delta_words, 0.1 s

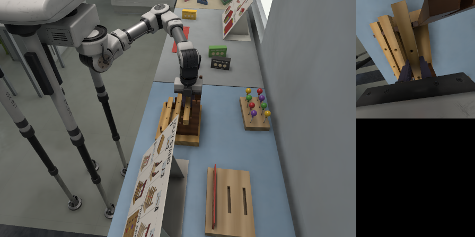R 37 717 790, 1 100 0, 99 -1 -11, 22. Base. Camera 856, -1 71 70, 100 1 0

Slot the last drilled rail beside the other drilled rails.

R down 5 tipaway 0 close 21 B500500500
